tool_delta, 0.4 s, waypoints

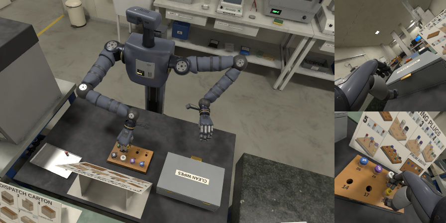R -165 1146 649, 0 100 0, -45 0 -89, 30, tips 15 24 124, 24 69 126, 6 69 125, -10 40 66, -22 39 59. L 265 1047 673, -5 70 -72, 4 72 69, 50, tips 15 -15 124, 21 -79 126, 4 -79 125, -12 -80 122, -27 -82 110. Base. Camera 2005, 5 77 63, 100 -6 0

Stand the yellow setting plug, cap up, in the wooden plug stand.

R501500501500500500490t500505500i500494500m500497500r500500500l500500500 L500500500500500500499t500499500i500500500m500500500r500500500l500500500 B500500500
